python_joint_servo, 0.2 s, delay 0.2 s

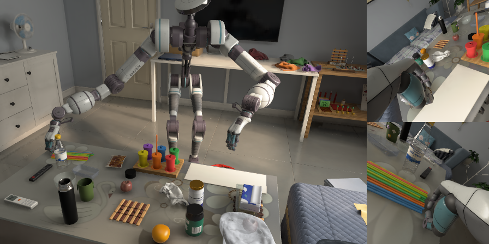R joints 30 41 34 49 69 -46 -53, 487 -893 7, 7 -1 -100, 97 -25 7, 0, tips 24 44 133, 27 72 136, 9 54 93. L joints 75 45 -51 92 62 -55 -6, 799 209 219, 0 0 -100, -77 64 0, 21, tips 21 -37 153, 30 -79 155, 6 -79 155. Torso joints 347. Camera 2145 -167 967, -91 7 -41, 6 100 3
right.servo_j([0.530, 0.720, 0.596, 0.860, 1.204, -0.803, -0.921])
right.gripper.move(0.000)
right.move_thumb(0.024, 0.044, 0.133)
right.move_index(0.027, 0.072, 0.136)
right.move_middle(0.009, 0.054, 0.093)
left.servo_j([1.306, 0.782, -0.892, 1.599, 1.083, -0.952, -0.110])
left.gripper.move(0.021)
left.move_thumb(0.021, -0.037, 0.153)
left.move_index(0.030, -0.079, 0.155)
left.move_middle(0.006, -0.079, 0.155)
torso.move(0.347)

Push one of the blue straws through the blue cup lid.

right.servo_j([0.526, 0.718, 0.594, 0.869, 1.200, -0.804, -0.911])
left.gripper.move(0.022)
